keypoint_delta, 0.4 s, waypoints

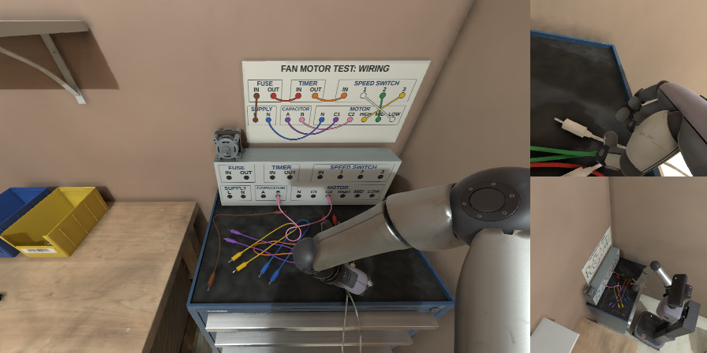R 228 532 257, 28 87 41, 83 0 -56, 8, tips 15 25 90, 15 55 92, 5 36 62, -8 34 55. Base. Head 6 38. Camera 1531, 0 61 79, 100 0 0

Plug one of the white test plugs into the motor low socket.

R517517516493500500488500509t500500500i499500500m500500500r500500500 E500500
